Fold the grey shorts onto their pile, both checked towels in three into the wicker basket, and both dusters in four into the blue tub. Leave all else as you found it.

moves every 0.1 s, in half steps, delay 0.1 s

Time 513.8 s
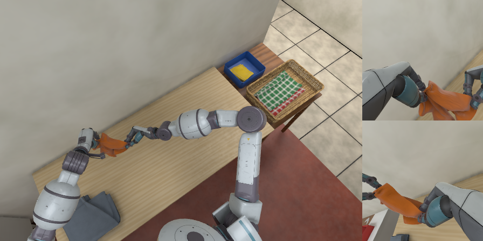C564 R410798355431540440446527580000t522549654i531564655m506559653e566726357 L377769348498597522529522407000t522450653i530434655m505440654e352749204

R513488518524492484500e499464480 L495508495493494495500
R511488521524494482500e492460477 L497506494493494497500
R511484519523494480500 L497506494495494497500
R510484515523496480500 L497506492495494495500
R508478515523498480500e487454470 L497508492495494495500
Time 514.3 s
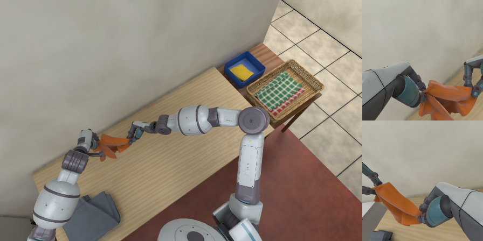C564 R414796361442561447444518581000t521549654i531564655m506559653e565716351 L377771346501598518535516408000t522450653i530434655m505440654e352748205

R508478515523498480500e492466477 L497508490495494495500
R508476515521496481500e498482488 L497508492495494495500
R506474513521496481500e501492494 L497506494495492495500
R506476513521496481500e500498498 L497508492493492495500
R506472513524496482500e497496496 L497508492495494495500
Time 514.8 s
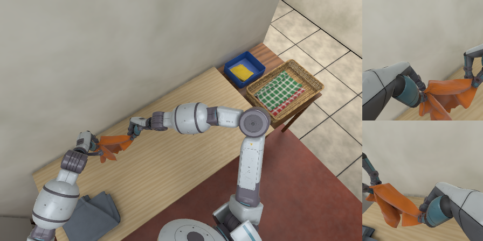C564 R416790365456580459445512583000t521549654i531564655m506559653e563709346 L376773344505599513542510410000t522450653i530434655m505440654e352748204

R504466512524496482500e495492495 L497506492495494495500
R503468510523498480500e489492496 L497508490495494495500
R502466510521498481500e485490494 L495506491495494495500
R499468508521496481500e483492494 L495508491495494495500
R499472506520496483500e482496499 L497508492495494495500
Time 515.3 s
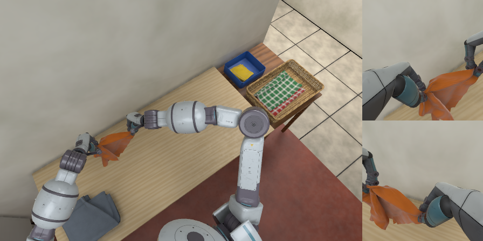C564 R418782369472593476444504583000t521549654i531564655m506559653e562707345 L375775342510599509547504412000t522450653i530434655m505440654e352748204

R499474504518498485500e484502502 L497506492495496497500
R499478504514498488500e488504504 L497504494498496498500
R500486502511498490500e490502502 L499504496498496498500
Re494500501 L500500498
R500498500
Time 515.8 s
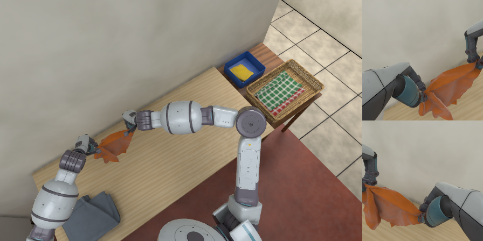C564 R418777370483598488443500582000t521549654i531564655m506559653e558707345 L375776340512599507550500414000t522450653i530434655m505440654e352748204

hold
hold
hold
hold
hold
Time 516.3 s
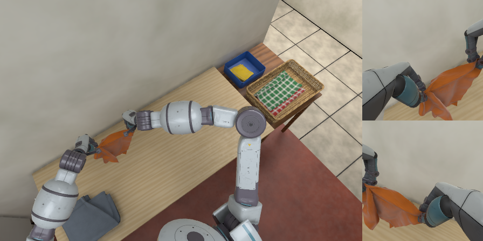C564 R418777370483598488443500582000t521549654i531564655m506559653e558707345 L375777340512599507550500414000t522450653i530434655m505440654e352748204

hold
hold
hold
hold
hold
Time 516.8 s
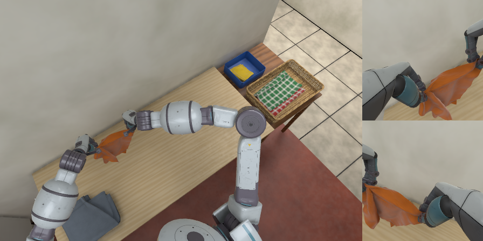C564 R418777370483598488443500582000t521549654i531564655m506559653e558707345 L375776340512599507550500414000t522450653i530434655m505440654e352748204

hold
hold
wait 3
R500506502505498495500e494504503 L498506500499502504500
R500512502509494491500e487510508 L498512500495502509500
R498518500510492486500e484518513 L500518500494502511500
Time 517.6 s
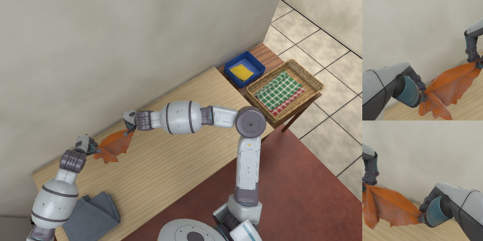C564 R418777370484598489442500582000t521549654i531564655m506559653e557707346 L375777340511599506550500413000t522450653i530434655m505440654e352748204

R500520502512492484500e482524517 L500520500492504513500
R500522502514492484500e481528519 L498522498490504516500
R500522500514490484500e481528519 L498520498492504515500
R500522498514490484500e479530519 L500520498492504515500
R500520500514492486500e478528517 L500522500492502513500
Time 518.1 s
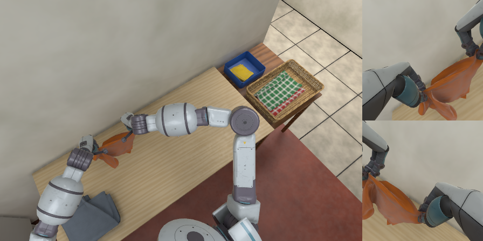C564 R419782371498600499436500577000t521549654i531564655m506558653e553713350 L374782340498600499547500412000t522450653i530434655m505440654e353746207

R500520500512492486500e480522513 L500518500492502513500
R500516502510492488500e483516509 L500516500494502511500
R500510502e490508503
Re498504502 L498504498
L498500498500500500500
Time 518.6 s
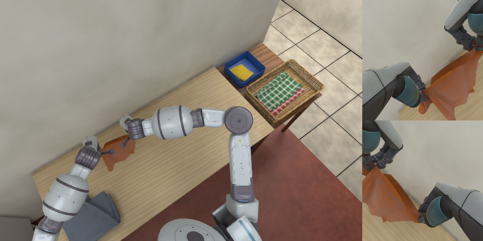C564 R419786371508599508431500573000t521549654i531564655m506558653e548719353 L374787339488599494546500411000t522450653i530434655m505440654e354745210

hold
hold
hold
hold
L498498498
